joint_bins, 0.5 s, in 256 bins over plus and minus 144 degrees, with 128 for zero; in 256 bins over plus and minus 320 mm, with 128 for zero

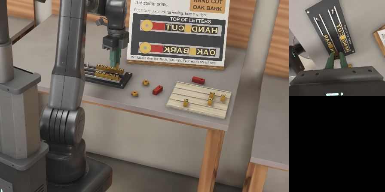R joints -20 29 85 -1 66 -65, 528 97 934, 0 -1 -100, 100 -10 0, 17. Torso joints 368. Camera -920 -749 1800, 77 38 -52, 48 -88 7

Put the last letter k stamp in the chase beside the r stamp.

119 128 130 128 126 122 26 128
